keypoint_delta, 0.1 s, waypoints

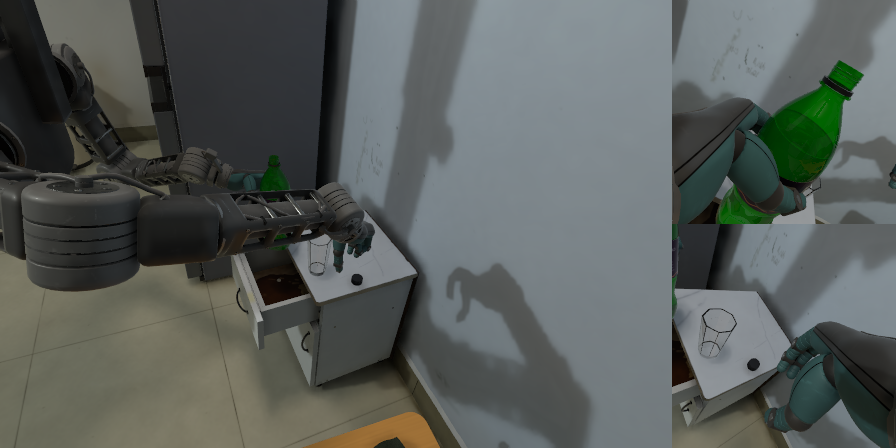R 74 562 611, 0 100 1, 52 0 86, 46, tips 15 16 124, 24 78 125, 7 77 126, -10 40 66. L -103 573 821, 70 41 -58, -63 -1 -77, 65, tips 15 -8 124, 20 -87 126, 3 -89 125, -13 -89 121. Base. Camera 766, 5 61 79, 100 -9 0

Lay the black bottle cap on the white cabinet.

R501500501502499503497500495t500500500i500500500m500500500r500500500 L489496522520502519495501501t504471496i501519499m501509499r502506500 B500500473
